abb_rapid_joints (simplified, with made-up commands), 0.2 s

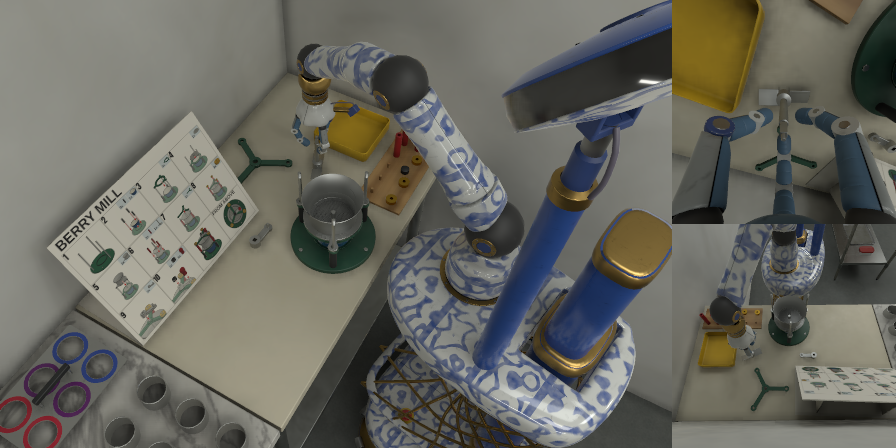R joints -11 38 -24 90 18 56 -115, 568 -47 97, 0 0 -100, -11 99 0, 30, tips 0 -23 147, 20 12 147, -20 12 147. Torso joints 557. Base. Camera -151 711 1222, 38 -44 -82, -75 -66 1
MoveAbsJ [-11.3,37.9,-24.0,90.2,17.8,55.6,-114.7], v10, fine, tool0;
g_MoveTo 30.4;
Set_thumb [0.0,-23.2,146.7];
Set_index [20.2,11.9,146.5];
Set_middle [-19.8,11.6,146.5];
Set_torso [556.7];
Set_base [0.0,0.0,0.0];

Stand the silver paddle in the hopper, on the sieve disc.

MoveAbsJ [-11.1,38.3,-23.6,90.8,18.0,54.4,-114.9], v40, fine, tool0;
Set_index [20.1,11.3,147.2];
Set_middle [-20.3,11.5,147.1];
Set_base [-0.1,0.2,0.0];
